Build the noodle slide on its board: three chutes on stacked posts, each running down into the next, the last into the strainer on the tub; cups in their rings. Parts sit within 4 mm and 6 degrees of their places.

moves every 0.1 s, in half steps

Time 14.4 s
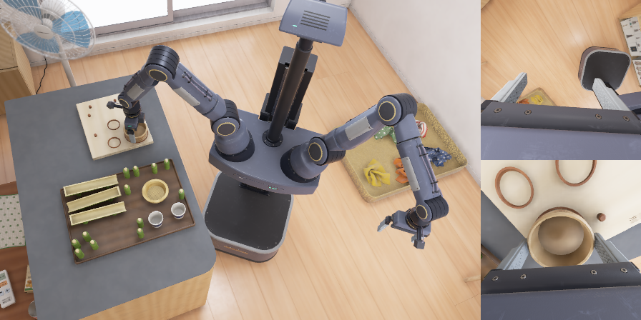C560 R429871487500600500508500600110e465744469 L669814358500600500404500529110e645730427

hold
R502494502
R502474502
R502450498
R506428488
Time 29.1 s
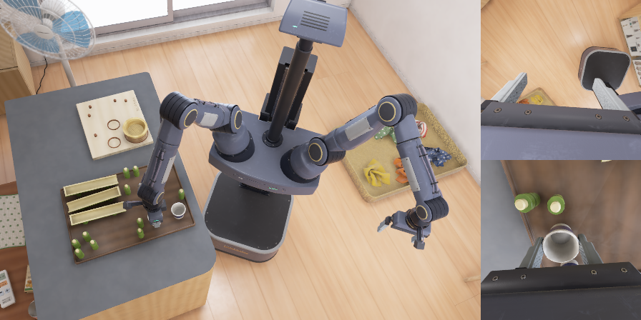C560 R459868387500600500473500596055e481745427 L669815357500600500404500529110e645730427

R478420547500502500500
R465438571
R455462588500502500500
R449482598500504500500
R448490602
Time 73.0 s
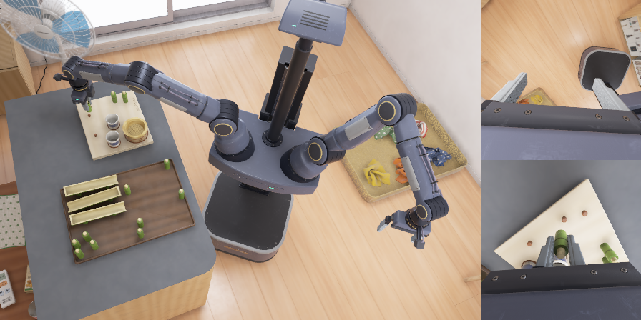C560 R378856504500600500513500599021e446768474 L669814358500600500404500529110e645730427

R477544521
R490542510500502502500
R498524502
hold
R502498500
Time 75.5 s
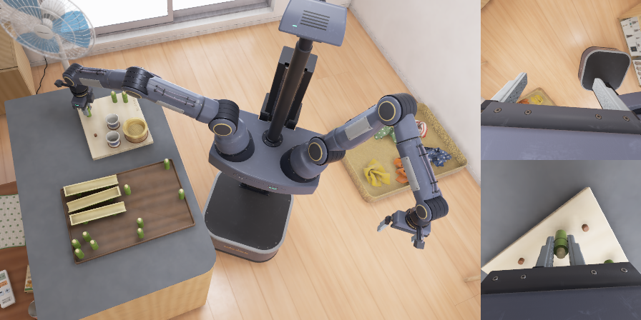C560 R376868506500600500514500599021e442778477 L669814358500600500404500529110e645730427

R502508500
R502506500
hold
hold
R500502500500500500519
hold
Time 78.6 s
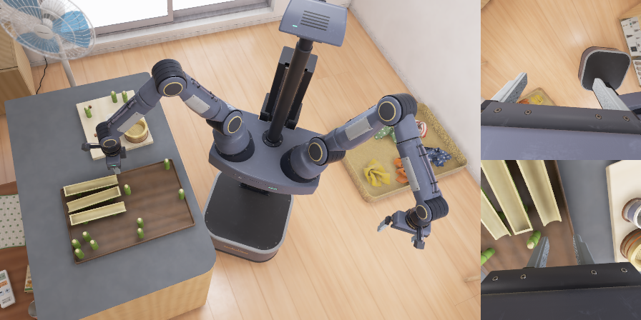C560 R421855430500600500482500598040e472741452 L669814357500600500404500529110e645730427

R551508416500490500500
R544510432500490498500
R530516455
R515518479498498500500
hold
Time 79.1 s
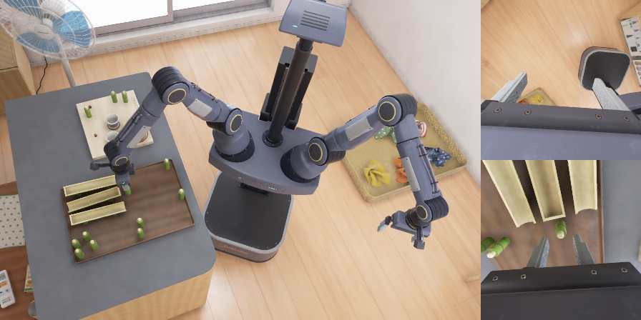C560 R429858417500600500477500597040e473741445 L669814357500600500404500529110e645730427

hold
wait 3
R498500502
hold
hold
hold
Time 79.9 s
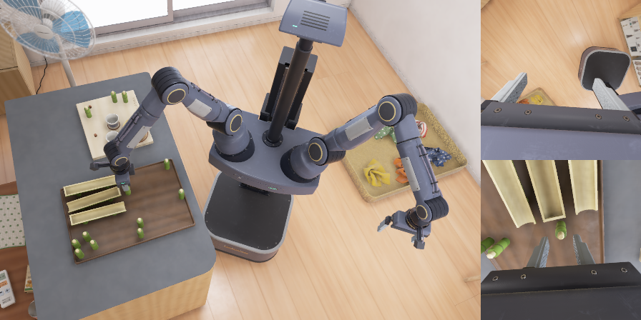C560 R429859417500600500477500597040e473742445 L669814357500600500404500529110e645730427

R500516502
R500536502
R500548502
R500546502500498500500
R500538502
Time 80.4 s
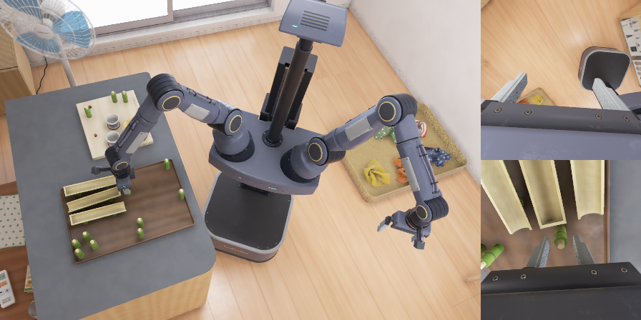C560 R428866417500600500477500597040e469746441 L669815357500600500404500529110e645730427

R502532502500500500460
R502520502
R500510502
hold
hold
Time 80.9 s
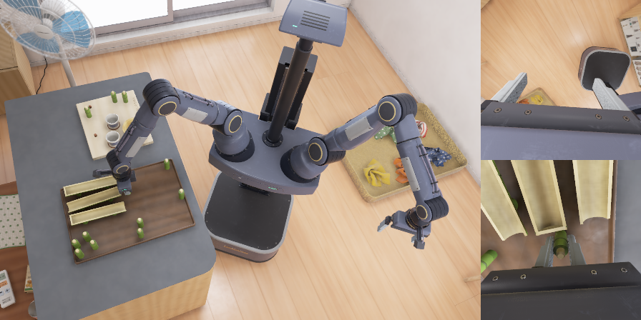C560 R428872417500600500476500597022e467749439 L669814357500600500404500529110e645730427

hold
hold
hold
R500472504
R496444512500502500500
R485428535500510500500
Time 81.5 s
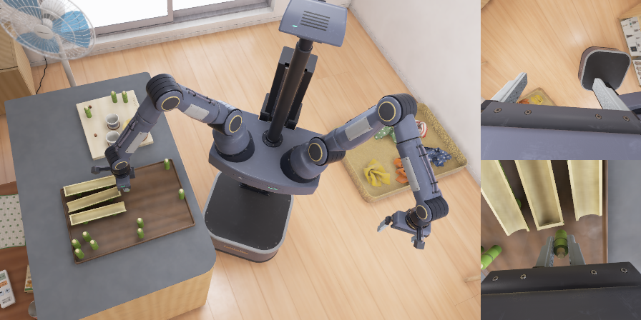C560 R428865419500600500477500597021e469746442 L669814357500600500404500529110e645730427

R470430561500516500500
R457448583500522500500
R449468596500526500500
R448482600500528500500
R446484604500528500500
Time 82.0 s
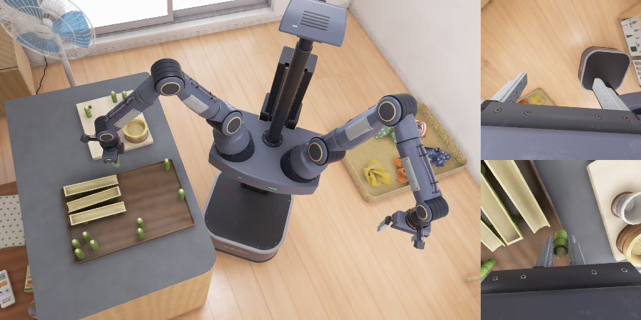C560 R416855441500600500499500600021e471741453 L669814357500600500404500529110e645730427

R446482604500528500500
R446482602500528500500
R448484602502528500500
R448484604502528500500
R448484600500528502500
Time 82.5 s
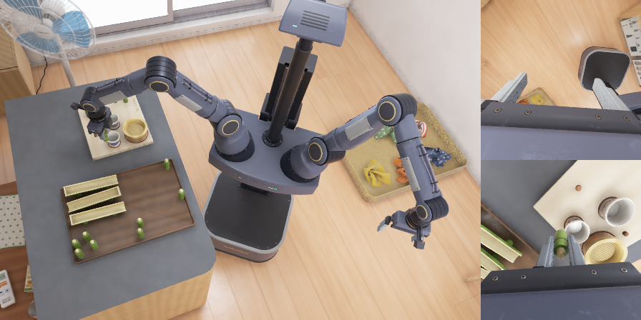C560 R401850468501600500525500597021e465745459 L669814358500600500404500529110e645730427

R446482600500528502500
R446482604500528500500
R448484600500526500500
R446484604500528502500
R448484600500528502500
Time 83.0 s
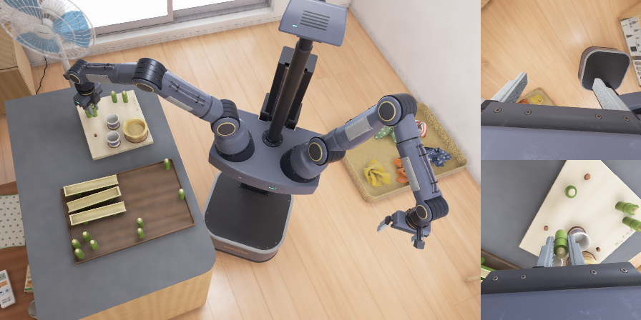C560 R387846495500600500549500587021e454755466 L669814358500600500404500529110e645730427

R451490598500528500500
R453502592500524500500
R459520581500520502500
R468536563500516502500
R479550541502512502500
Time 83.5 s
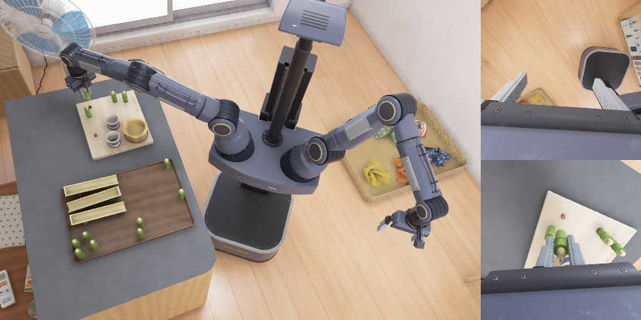C560 R376851515500600500564500576021e444773478 L669814358500600500404500529110e645730427

R487562528502508500500
R494558514500504502500
R498548506500502502500
R500526502
hold
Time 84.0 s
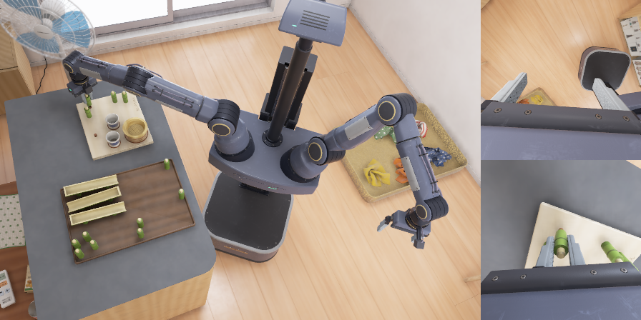C560 R375863518500600500567500574021e441783482 L669814358500600500404500529110e645730427

hold
hold
R502498500
hold
R502498498
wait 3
R502500500
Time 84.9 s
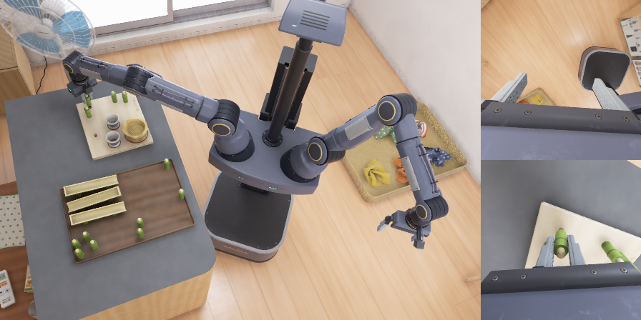C560 R375863518500600500567500574021e441782482 L669814358500600500404500529110e645730427

R502504500
R502508500
R502508500
R502508502
R502508502
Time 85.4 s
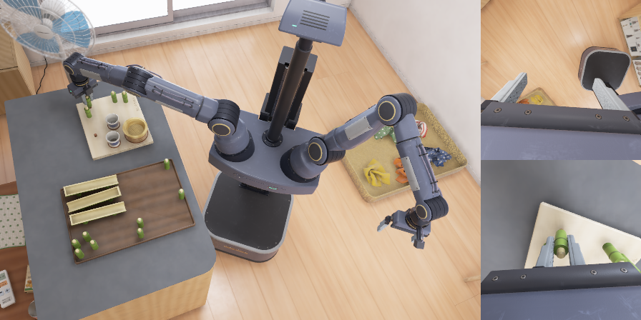C560 R375865518500600500567500574021e441783482 L669814358500600500404500529110e645730427

R502508500
R502508500
R500508500
R500508500
R502508500
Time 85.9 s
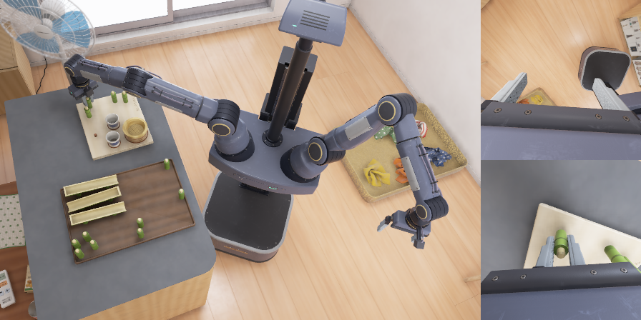C560 R375868518500600500567500574021e440785482 L669814358500600500404500529110e645730427

R502508500
R502506500
hold
hold
R502500500500500500519
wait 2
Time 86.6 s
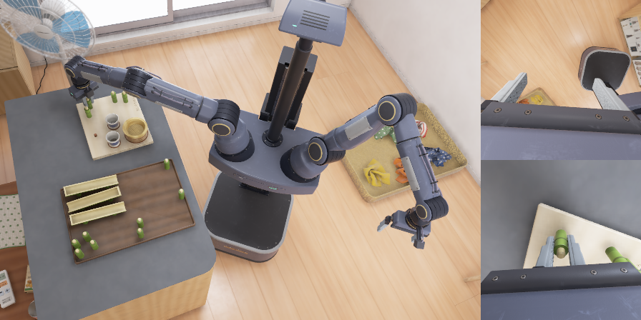C560 R375869518500600500567500574021e440785482 L669814358500600500404500529110e645730427

hold
hold
R500498502
R500484502
R502460500
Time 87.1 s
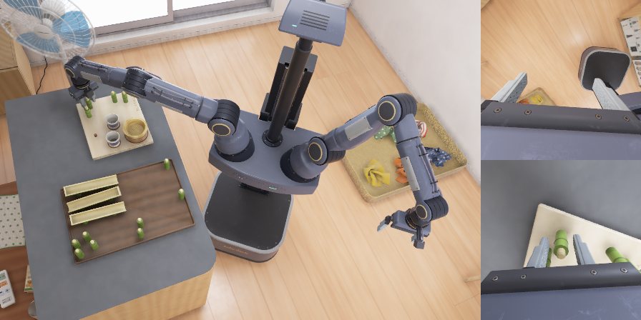C560 R375869518500600500567500574040e440785482 L669814358500600500404500529110e645730427

R504430496
R508410490500496500500
R517410471500488500500
R534434441500476500500
R545464416500468498500
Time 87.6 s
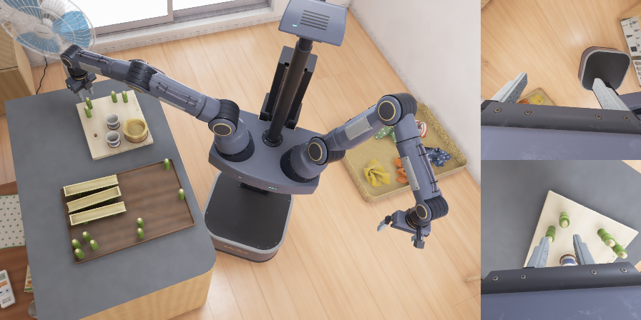C560 R378850512499600500560500580040e445770476 L669814358500600500404500529110e645730427

R551486406500464498500
R551500404500462500500
R553504404498462500500
R551506406500462498500
R549506406500462498500
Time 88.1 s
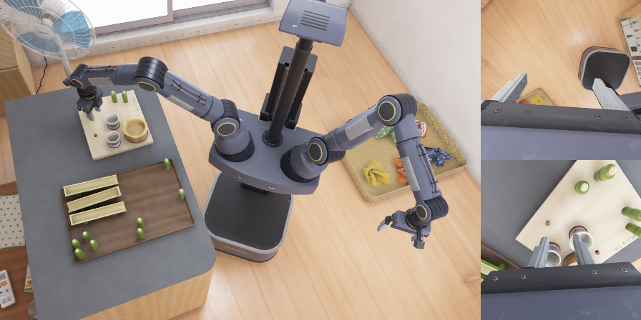C560 R391849486500600500529500596040e457753465 L669814358500600500404500529110e645730427

R549504404500462500500
R551504406500464500500
R553504404498462500500
R553506404498462500500
R551506406500464500500
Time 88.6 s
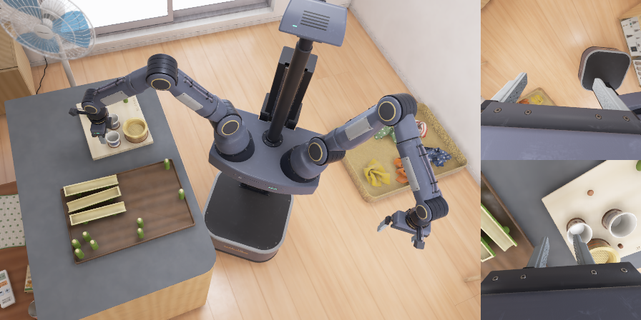C560 R405851461499600500495500600040e466744460 L669814358500600500404500529110e645730427

R551506404500464498500
R551504404500462498500
R551504404500462500500
R551504406500462500500
R551506406500462500500
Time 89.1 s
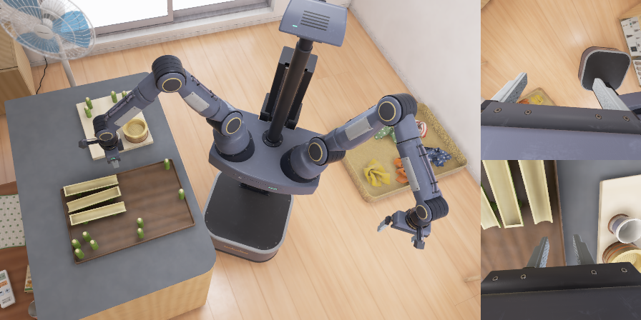C560 R418852435500600500462500592040e472740455 L669814357500600500404500529110e645730427

R551506404498462500500
R551506404498462500500
R549504406500462500500
R553506404500462500500
R551506406500464500500
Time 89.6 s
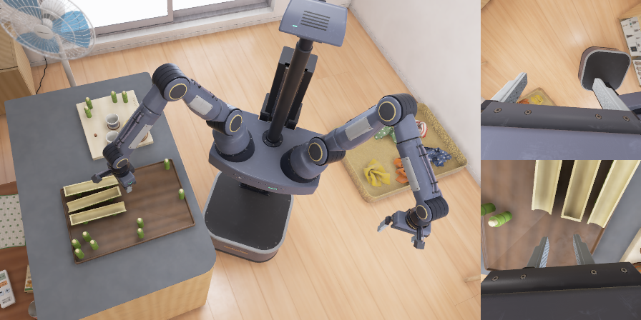C560 R431854410500600500432500574040e474741447 L669814357500600500404500529110e645730427

R551506406500462500500
R549504408498462500500
R547504412498464498500
R539508427500472500500
R528518451500480500500
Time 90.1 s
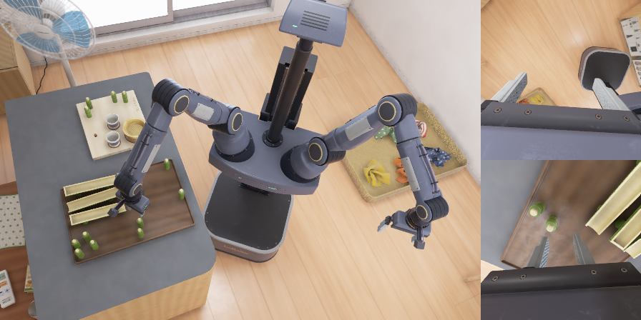C560 R443856386500600500413500549040e475745435 L669815357500600500404500529110e645730427

R515518475500490500500
R504508492
R502500500498500500500
hold
hold
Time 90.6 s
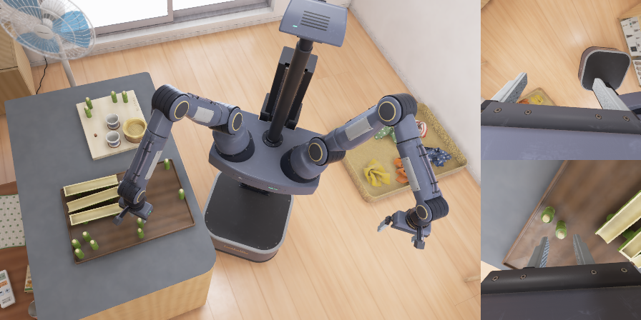C560 R445858383500600500411500545040e475746432 L669814358500600500404500529110e645730427

hold
hold
R498500502
hold
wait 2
R500516502
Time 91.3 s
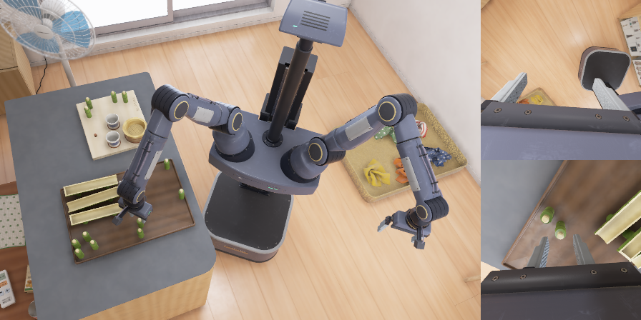C560 R445859383500600500411500545040e474746432 L669815357500600500404500529110e645730427

R500536502
R500546502
R500546502
R500540502
R502532502500500500460
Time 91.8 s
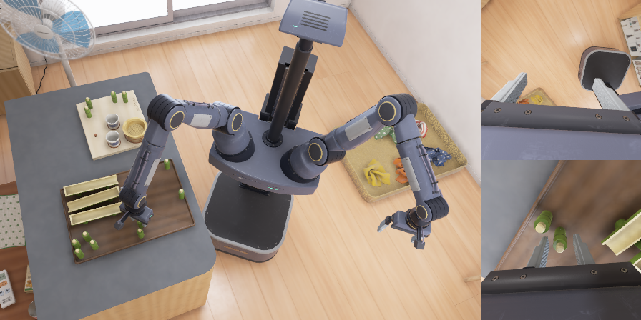C560 R445870383500600500411500545040e471752427 L669814357500600500404500529110e645730427

R502520502
R500508502
R500502502
hold
hold
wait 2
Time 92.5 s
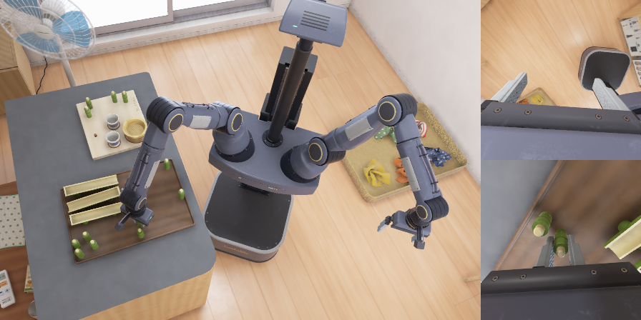C560 R445872383500600500411500545021e471753426 L669814357500600500404500529110e645730427

R500474502
R498446508
R487422522500504500500
R477416541500510500500
R462430565500516500500
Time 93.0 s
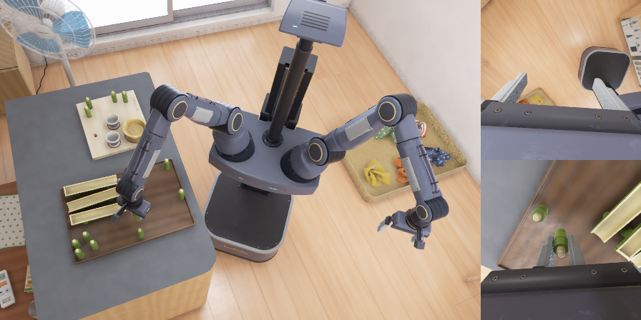C560 R442858387500600500412500548021e474745435 L669815357500600500404500529110e645730427

R453458584500520500500
R445484594500522500500
R445500596500522500500
R443506598500524500500
R443506598500524500500
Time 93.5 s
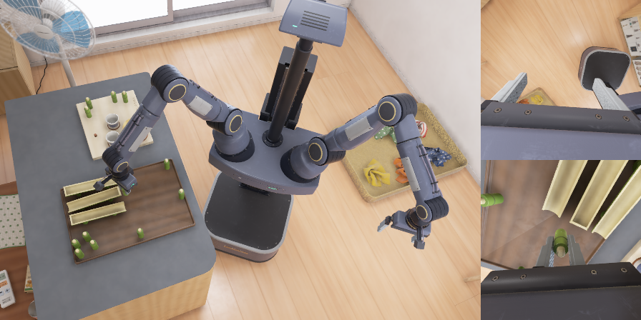C560 R428853411500600500423500564021e472741448 L669814357500600500404500529110e645730427

R445508598500522500500
R443508598502522500500
R443508596502522500500
R445508596500524500500
R445508598500524502500
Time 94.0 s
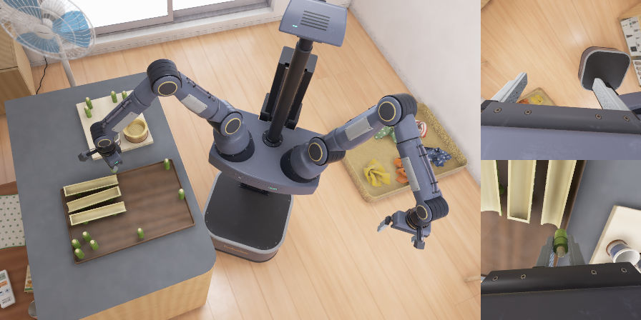C560 R415856433501600500436500577021e467744454 L669814357500600500404500529110e645730427

R442506600500524502500
R443506598500522500500
R445508596500522500500
R445508598500524500500
R447506596500522502500
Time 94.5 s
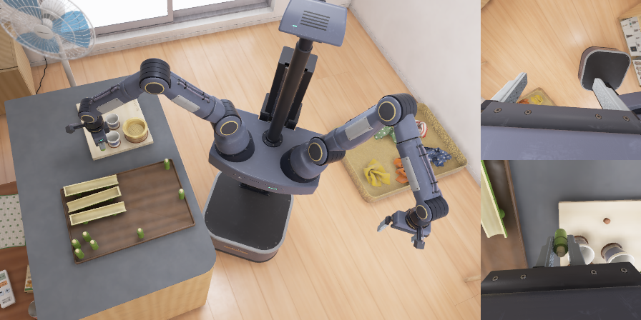C560 R398858461501600500456500590021e459750460 L669814358500600500404500529110e645730427

R445506594500522502500
R449508586500520502500
R464516565500516500500
R481522539500510500500
R491516516
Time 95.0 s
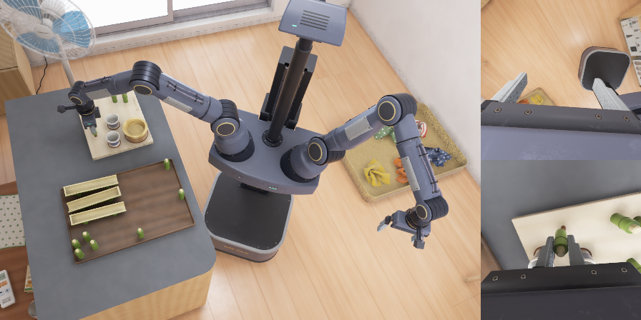C560 R387862480500600500471501596021e451760466 L669814358500600500404500529110e645730427

R498506506
hold
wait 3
R504496500
hold
R502498500
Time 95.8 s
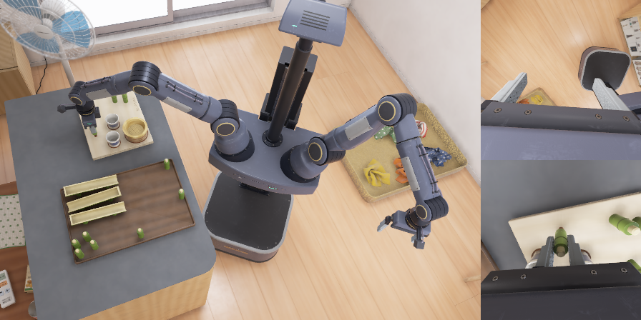C560 R387863481500600500471500596021e450760466 L669814358500600500404500529110e645730427

hold
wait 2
R502502502
R500506502
R500510502
R500510500
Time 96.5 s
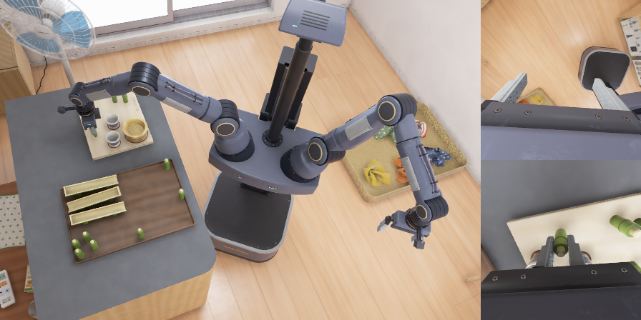C560 R387865481500600500471500596021e450761466 L669814358500600500404500529110e645730427

R502508500
R502508500
R502508502
R502508502
R500508500
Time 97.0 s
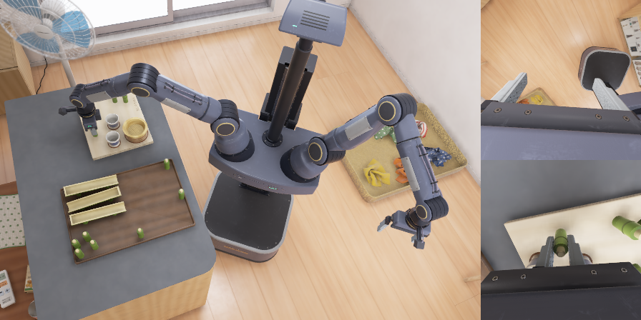C560 R387867481500600500471500596021e449763466 L669814358500600500404500529110e645730427

R500510500
R500508500
R500508500
hold
hold
hold
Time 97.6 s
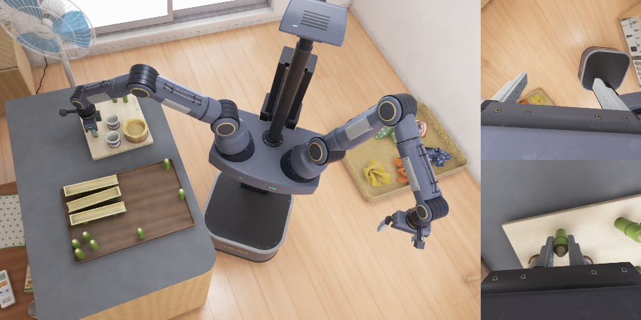C560 R387869481500600500471500596021e448764466 L669814358500600500404500529110e645730427

R500500502
hold
hold
hold
R500500500500500500519
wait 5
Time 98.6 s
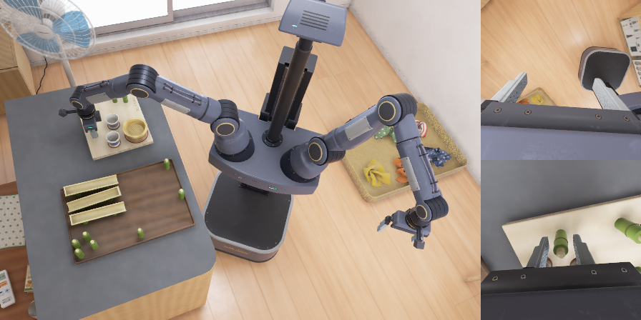C560 R387869481500600500471500596040e448764466 L669814358500600500404500529110e645730427

R502488502
R502466502
R504440498
R506414490
R517408475
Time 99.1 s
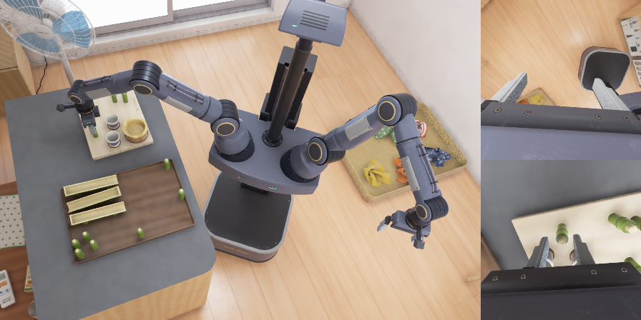C560 R387858480500600500471500596040e452758466 L669814358500600500404500529110e645730427

R532430445500498500500
R547462420
R553488406500498500500
R557502402500498500500
R555508404
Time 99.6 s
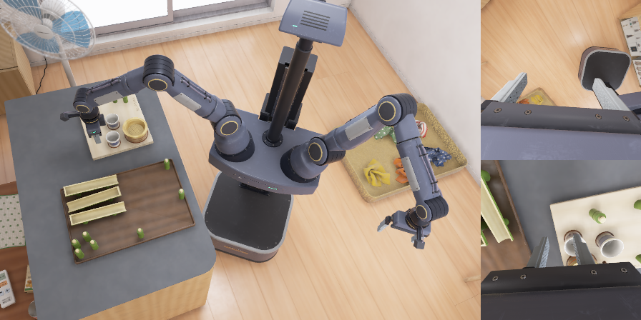C560 R397848462500600500470500595040e464746460 L669814358500600500404500529110e645730427

R555508402500498500500
R558508400500496500500
R557506402
R558506400
R555508402500498498500
